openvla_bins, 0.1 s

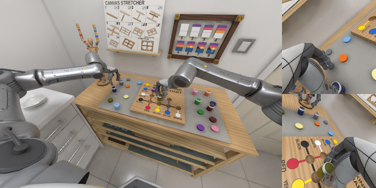R 123 12 613, -1 73 68, -38 -63 67, 27, tips 15 28 134, 26 71 136, 7 71 135, -11 46 60. L -198 -95 736, 1 73 68, -43 62 -65, 50, tips 13 -17 134, 26 -84 136, 7 -84 136, -11 -43 71. Base. Camera 531, 0 -74 -67

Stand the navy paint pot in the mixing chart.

128 128 128 128 128 128 31 128 128 128 128 128 128 128 128 128 128 128 128 124 133 132 128 126 127 125 128 128 128 128 128 128 128 128 128 128 128 128 128 128 128
